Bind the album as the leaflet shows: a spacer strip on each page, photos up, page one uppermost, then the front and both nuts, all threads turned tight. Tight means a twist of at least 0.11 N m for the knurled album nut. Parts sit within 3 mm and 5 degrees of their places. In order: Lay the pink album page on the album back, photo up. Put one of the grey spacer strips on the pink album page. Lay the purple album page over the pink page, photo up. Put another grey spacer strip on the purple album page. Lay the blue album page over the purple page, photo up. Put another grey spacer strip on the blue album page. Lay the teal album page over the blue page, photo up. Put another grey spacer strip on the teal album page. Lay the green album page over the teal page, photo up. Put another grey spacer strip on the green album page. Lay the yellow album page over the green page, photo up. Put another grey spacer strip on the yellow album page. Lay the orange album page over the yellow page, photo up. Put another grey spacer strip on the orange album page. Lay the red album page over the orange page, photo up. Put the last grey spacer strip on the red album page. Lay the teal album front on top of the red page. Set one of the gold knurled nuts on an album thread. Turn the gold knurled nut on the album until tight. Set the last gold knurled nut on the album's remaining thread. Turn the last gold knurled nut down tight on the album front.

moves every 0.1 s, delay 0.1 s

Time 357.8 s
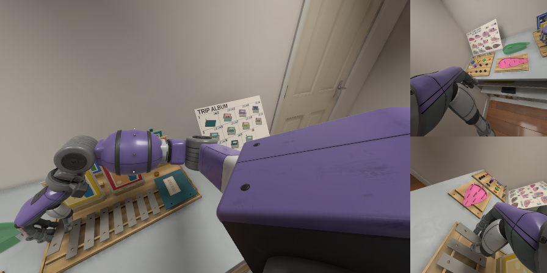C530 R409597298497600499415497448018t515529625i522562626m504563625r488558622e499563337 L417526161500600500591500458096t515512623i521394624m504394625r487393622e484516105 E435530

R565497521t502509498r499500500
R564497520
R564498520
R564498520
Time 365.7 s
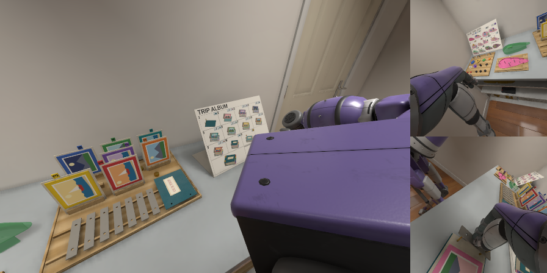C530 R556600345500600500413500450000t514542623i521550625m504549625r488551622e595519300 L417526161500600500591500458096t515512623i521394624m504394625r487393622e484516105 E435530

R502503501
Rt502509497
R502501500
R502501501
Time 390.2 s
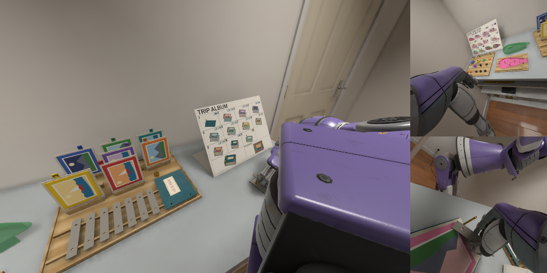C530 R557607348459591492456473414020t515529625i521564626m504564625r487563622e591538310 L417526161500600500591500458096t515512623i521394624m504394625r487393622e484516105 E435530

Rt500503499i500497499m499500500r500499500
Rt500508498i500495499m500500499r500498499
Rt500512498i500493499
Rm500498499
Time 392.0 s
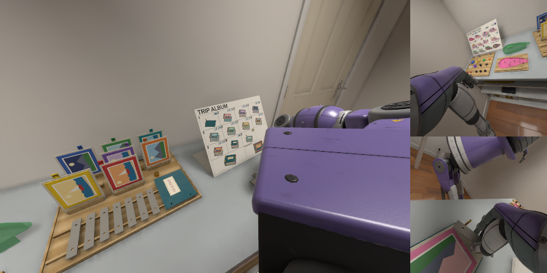C530 R557604347485599496445488417018t515530625i521563626m504563625r487560622e592530309 L417526161500600500591500458096t515512623i521394624m504394625r487393622e484516105 E435530

R498495500498503490500
R497496500498503491500
R497497499498503492500
R498498499498505494500
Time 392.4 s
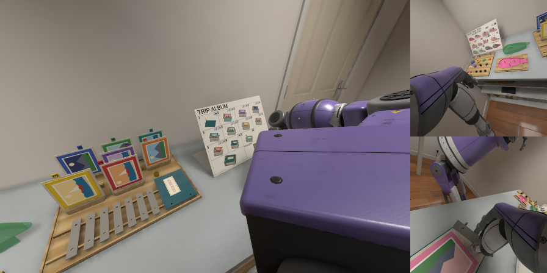C530 R556602347500600494440495420018t515530625i521563626m504563625r487560622e590526310 L417526161500600500591500458096t515512623i521394624m504394625r487393622e484516105 E435530

R498498499498507496500
R498499499498509498500
R498500498499510500500
R498500498500510500500
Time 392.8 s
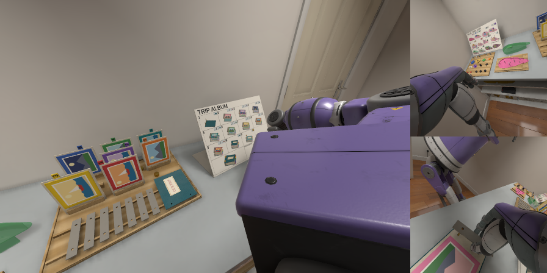C530 R556601346504599491431496428018t515530625i521563626m504563625r487560621e590524310 L417526161500600500591500458096t515512623i521394624m504394625r487393622e484516105 E435530

R499500498500510500500
R499500499500509501500
R499500499501506501500
R499500499501504500500
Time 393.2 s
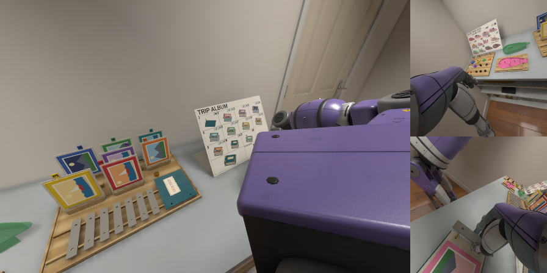C530 R555601346502600491422496438018t515530625i521563626m504563625r487560621e592524307 L417526161500600500591500458096t515512623i521394624m504394625r487393622e484516105 E435530

hold
hold
Rt502509498r501500500
R501500500501501501500
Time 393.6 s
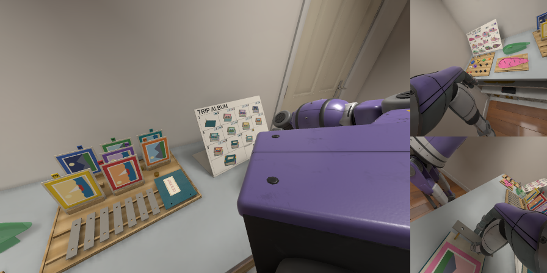C530 R555601346502600491420496440018t515530625i521563626m504563625r487560621e592523306 L417526161500600500591500458096t515512623i521394624m504394625r487393622e484516105 E435530

R501501499503501502500
R501501498504501503500
R500501498505501503500
R500501499505500503500
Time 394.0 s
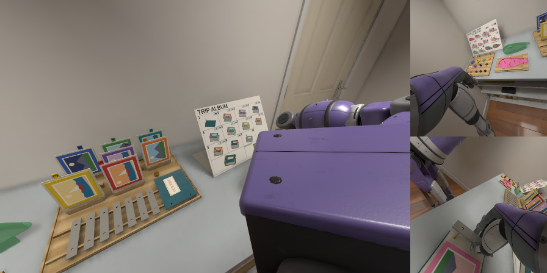C530 R555602345499600496419496441018t515530625i521563626m504563625r488560621e594524304 L417526161500600500591500458096t515512623i521394624m504394625r487393622e484516105 E435530

R500501499504499503500
R501501500504500503500
R501501500503500503500
R500500499502500502500
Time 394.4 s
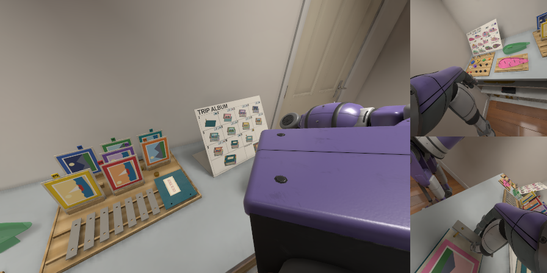C530 R555602345494600502420497441018t515530625i521563626m504563625r488560621e596525300 L417526161500600500591500458096t515512623i521394624m504394625r487393622e484516105 E435530

hold
R500500500501500500500
hold
Rt500509498
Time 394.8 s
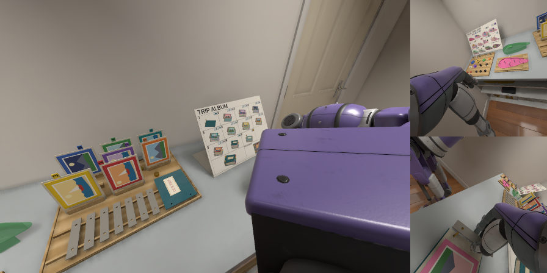C530 R555602345493600504420497440018t515530625i521563626m504563625r488560621e597525298 L417526161500600500591500458096t515512623i521394624m504394625r487393622e484516105 E435530

hold
Rt500507498i500495499m500499500
Rt500502500i500498500
Rt500499500i500501500m500501500r500501500
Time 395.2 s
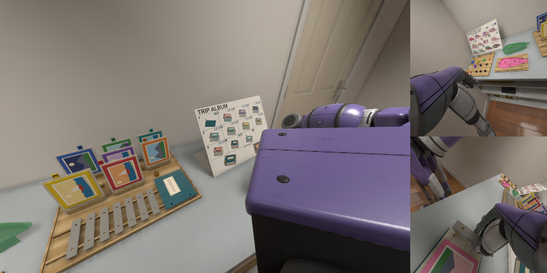C530 R555602345493600504420497440019t515530625i521563626m504563625r488560622e597525298 L417526161500600500591500458096t515512623i521394624m504394625r487393622e484516105 E435530

Rt501499500i500501500r500502500
Rt501498500i500502500m500502500r500503500
Rt500498500i500503500m500503500r500503500
Rt500495500i500506500m500506500r500507500
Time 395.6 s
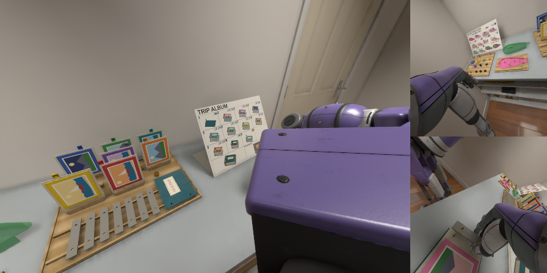C530 R555602345493600504420497440022t516527625i521565627m504565625r488562622e597525298 L417526161500600500591500458096t515512623i521394624m504394625r487393622e484516105 E435530

Rt500497499i500504499m500503500
Rt500499499i500502499
Ri500500499
hold
hold
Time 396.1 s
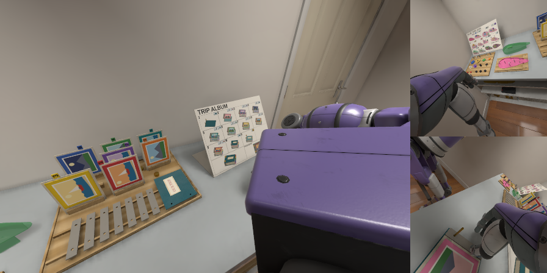C530 R555602345493600504420497440029t515525624i521568625m504568625r488569622e597525298 L417526161500600500591500458096t515512623i521394624m504394625r487393622e484516105 E435530

Ri500499500
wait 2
R500486500t500502500i500499500m500499500r500499500
R497472500500501500500t500507499i500497500m501498500
R480467501499507500500t500502500i500499500m500499500
R461469504499514500500t500499500
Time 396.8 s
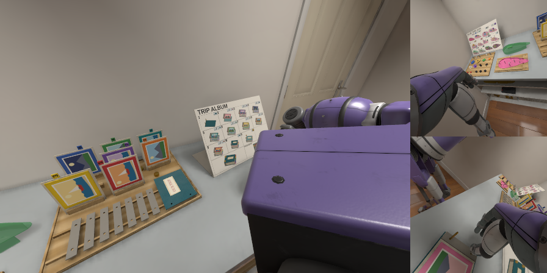C530 R553594345493600504419497442023t515529624i521566625m504567625r488568622e597523297 L417526161500600500591500458096t515512623i521394624m504394625r487393622e483516105 E435530

R446475506499518500500i500501500e494484506
R437481507499521500500e491483511
R434484507499523501500e487482516
R435484507499523501500
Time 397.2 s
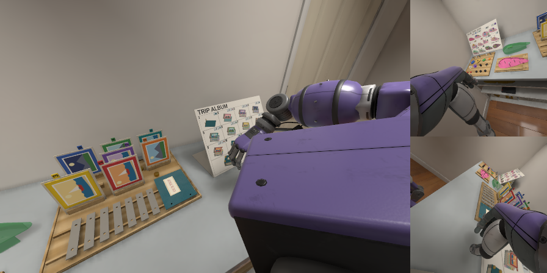C530 R529584348496600504406497467026t515526624i521567625m504567625r488568622e594516299 L417526161500600500591500458096t515512623i521394624m504394625r487393622e484516105 E435530

R435484507499523501500
R433484507500523501500
R434484507500523501500
R434484507499523501500e453462526
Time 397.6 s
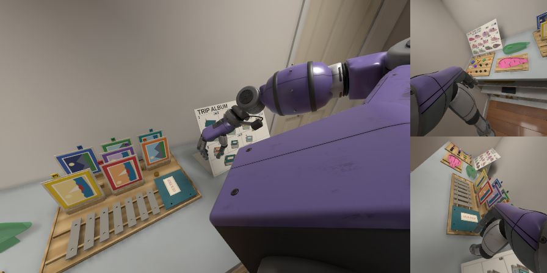C530 R502577351498600504400497501026t515526624i521567625m504567625r488568622e584505309 L417526161500600500591500458096t515512623i521394624m504394625r487393622e484516105 E435530

R434484507499523502500e447463524
R437485506500522502500e441463517
R438485506500521502500e430459509
R436485506500521501500e421460500
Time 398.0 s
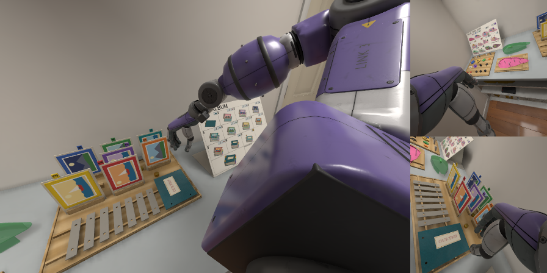C530 R474570354499600503406498534026t515526624i521567625m504567625r488568622e561489319 L417526161500600499591500458096t515512623i521394624m504394625r487393622e483516105 E435530

R434484506499522501500e421470496
R432484506499522501500e430486500
R432484508500522502500e442502507
R432483509500523502500e445512511
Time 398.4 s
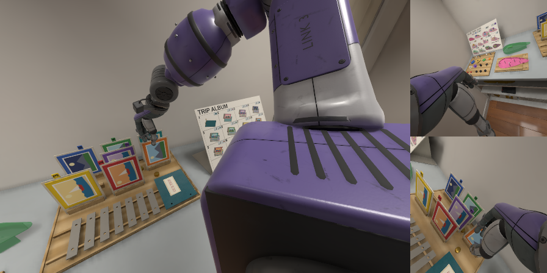C530 R446564356500600502421499562026t515526624i521567625m504567625r488568622e530477320 L417526161500600500591500458096t515512623i521394624m504394625r487393622e483516105 E435530

R438488508500522501500e448518511
R444495507500520501500e449522509
R462507505501514501500e463521508
R482517503501506501500e481518509
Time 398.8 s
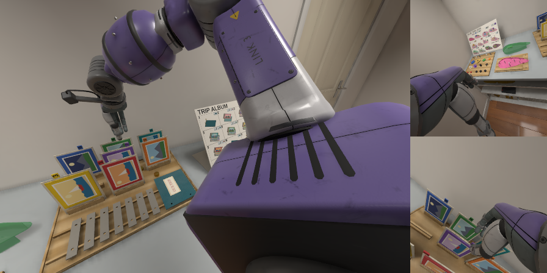C530 R421561358499600501444499583026t515526624i521567625m504567625r488568622e507484324 L417526161500600500591500458096t515512623i521394624m504394625r487393622e484516105 E435530

R495516502501502501500e493512507
hold
hold
R500510500e500507506
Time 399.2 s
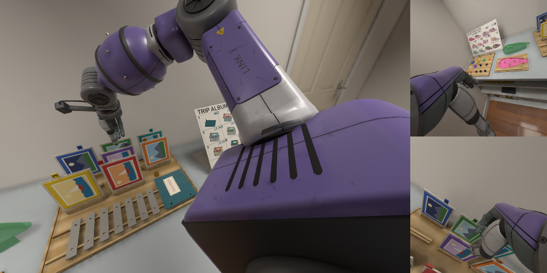C530 R418566359499600502447498585026t515526624i521567625m504567625r488568622e501489327 L417525161500600500591500458096t515512623i521394624m504394625r487393622e483516105 E435530

R500521501e500515511
R501527501e500520514
R501528500e500523515
R500524500e501523514
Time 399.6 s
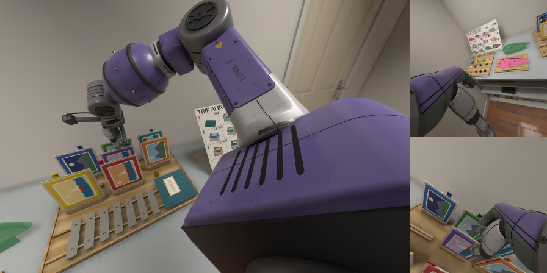C530 R418575359499600502447498585026t515526624i521567625m504567625r488568622e501495331 L417526161500600500591500458096t515512623i521394624m504394625r487393622e483516105 E435530

R500519500t500502500i500497500m500497500r500497500e501518510
R500510500t500504500i500495500m500495500r500495500e501511506
R500503500i500495500e501505503
Rt500504500i500495500m500495500r500495500
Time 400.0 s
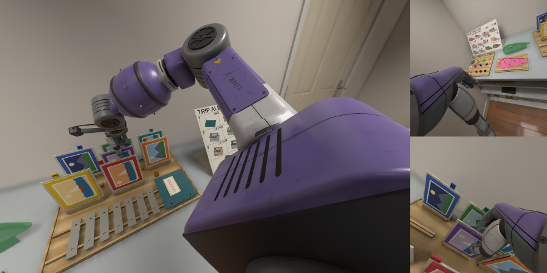C530 R418581359499600502447498585020t515529624i521563625m504564625r488564622e501502335 L417526161500600500591500458096t515512623i521394624m504394625r487393622e483516105 E435530

Rt500503500i500495500m500495500r500495500
Rt500503500i500495500m500495500r500495500
Rt499504500i500495500m500495500r500495500
Ri500495500m500495500r500495500
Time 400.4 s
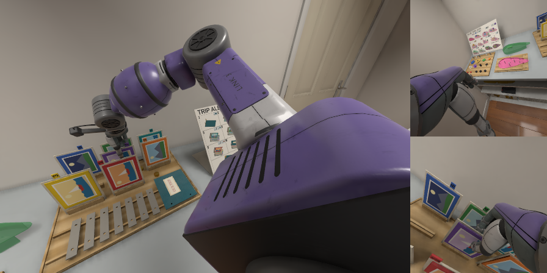C530 R418581359499600502447498585010t516532624i521558626m504558625r488558622e502503335 L417526161500600500591500458096t515512623i521394624m504394625r487393622e483516105 E435530

Rt500504500i500494500m500495500r500495500
Rt500504500i500495500m500495500r500495500
Rt500504500i500498499m500499499
Rt500504499i500496498m501498499r500495500
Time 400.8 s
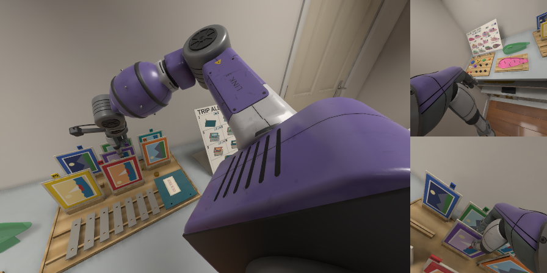C530 R418581359499600502447498585003t515536625i521553626m503553626r488553622e502503335 L417526161500600500591500458096t515512623i521394624m504394625r487393622e483516105 E435530

Rt501510496i499493497m501497498r500498499
Rt502516494i499489496m501495498r500496498
Rt502517494r501496498
Ri499489496m500494498
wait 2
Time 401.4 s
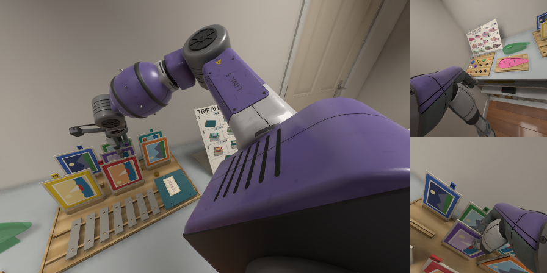C530 R418581359499600502447498584000t515537624i522552626m504552626r488552622e502503335 L417526161500600500591500458096t515512623i521394624m504394625r487393622e483516105 E435530

hold
R500489500e504499501
R501477499e509498502
R502461497e513492500
R505453494
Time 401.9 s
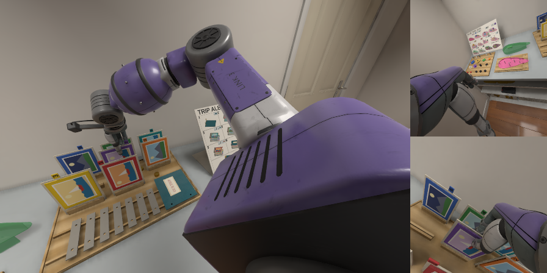C530 R418577359499600502447498584000t515536624i521551626m504552626r488552622e504502336 L417526161500600500591500458096t515512623i521394624m504394625r487393622e483516105 E435530

R506444491
R509439489
R519439488497503500500
R532448489494505501500
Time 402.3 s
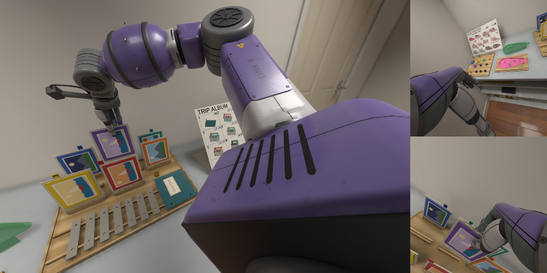C530 R421553356498600502447498585000t515536624i521552626m504551626r488550622e511495333 L417526161500600500591500458096t515512623i521394624m504394625r487393622e483516105 E435530

R548470493490509503500
R562490496486512504500
R566508499484513503500
R567517499484513503500
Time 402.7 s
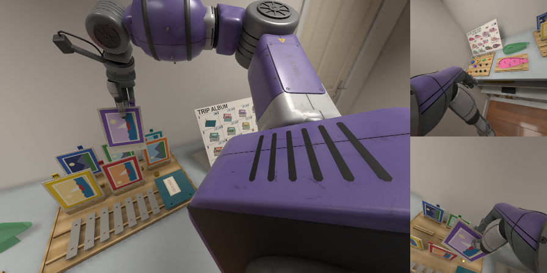C530 R440539351493599489457507590000t515536624i521552626m504551626r488550622e530495335 L417526161500600500591500458096t515512623i521394624m504394625r487393622e483516105 E435530

R563520499485513503500
R561520499485512503500
R550517499487510502500
R539515499490508501500e505567500
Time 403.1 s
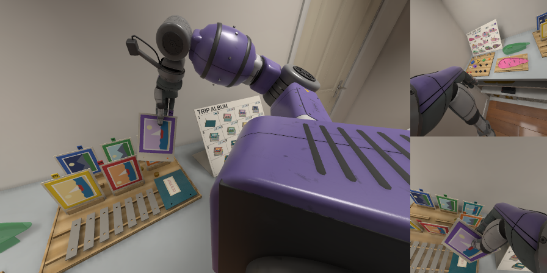C530 R468545350483594469473525593000t515536624i521552626m504551626r488550622e551525341 L417526161500600500591500458096t515512623i521394624m504394625r487393622e483516105 E435530

R532513500492507500500e505541495
R533512500491507500500e514528491
R535512501491507501500e524518486
R538513502491508501500e530513482
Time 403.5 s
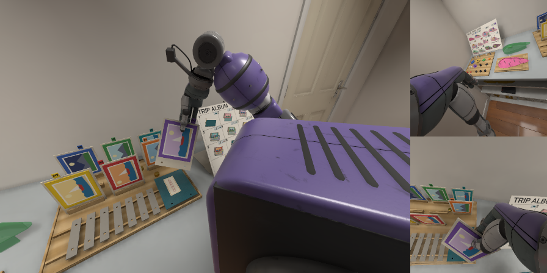C530 R483550349476588459482538591000t515536624i521552626m504551626r488550622e555548340 L417525161500600500591500458096t515512623i521394624m504394625r487393622e483516105 E435530

R539513501491508501500e532512479
R544514502489509502500e534513475
R554517504487511503500e538515467
R563520505485513504500e540514460
